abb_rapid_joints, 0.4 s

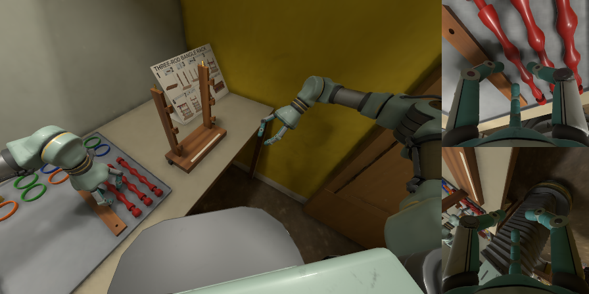R joints 89 55 -99 78 -74 89 -53, 511 -269 101, -13 63 -77, -78 -54 -32, 40, tips 0 -28 146, 24 14 146, -24 14 146. L joints 81 63 -91 118 -129 101 -22, 413 319 41, 0 0 -100, 70 -72 0, 45, tips 0 31 146, 27 -15 147, -26 -15 147. Torso joints 299. Base. Head -10 48. Camera 103 -14 552, 66 -12 -75, -17 -98 0
T_ROB_R: MoveAbsJ [88.5,54.9,-99.0,78.3,-74.1,88.7,-53.4], vmax, fine, tool0;
T_ROB_R: g_MoveTo 39.8;
T_ROB_R: Set_thumb [0.0,-27.8,146.2];
T_ROB_R: Set_index [24.3,14.1,146.3];
T_ROB_R: Set_middle [-24.0,14.1,146.4];
T_ROB_L: MoveAbsJ [81.2,63.4,-91.3,118.4,-129.1,100.8,-21.6], vmax, fine, tool0;
T_ROB_L: g_MoveTo 45.3;
T_ROB_L: Set_thumb [0.0,30.7,146.4];
T_ROB_L: Set_index [26.6,-15.3,146.8];
T_ROB_L: Set_middle [-26.5,-15.2,146.6];
Set_torso [298.9];
Set_base [0.0,0.0,0.0];
Set_head [-10.0,48.0];

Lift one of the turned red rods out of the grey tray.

T_ROB_R: g_MoveTo 39.7;
T_ROB_R: Set_thumb [0.0,-27.9,146.2];
T_ROB_R: Set_index [24.1,14.0,146.3];
T_ROB_R: Set_middle [-23.7,14.1,146.3];
T_ROB_L: MoveAbsJ [78.3,62.9,-91.7,117.3,-130.4,97.9,-20.5], vmax, fine, tool0;
T_ROB_L: g_MoveTo 45.4;
T_ROB_L: Set_thumb [0.0,30.8,146.4];
T_ROB_L: Set_index [26.6,-15.4,146.7];
T_ROB_L: Set_middle [-26.2,-15.8,146.5];
Set_base [0.0,-0.1,0.0];
